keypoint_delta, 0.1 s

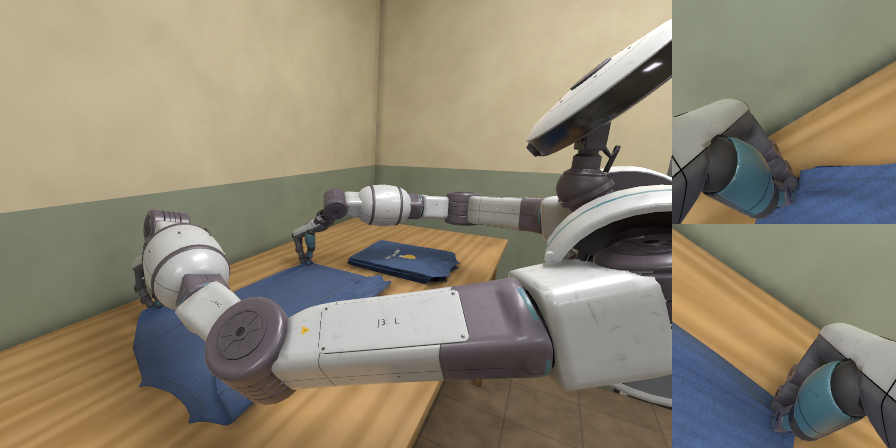R -112 430 1159, 0 100 1, -84 -1 55, 0, tips 21 48 155, 30 64 155, 6 63 155. L -480 417 812, -1 100 0, 87 1 -50, 0, tips 21 -51 153, 29 -63 155, 6 -64 155. Base. Camera 454, 0 24 97, 100 0 0

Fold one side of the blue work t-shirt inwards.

R504494498496500503496499503t502521493i499489496m500495498 L507478495494500504494499504t502484494i500511496m500505497 B500500500
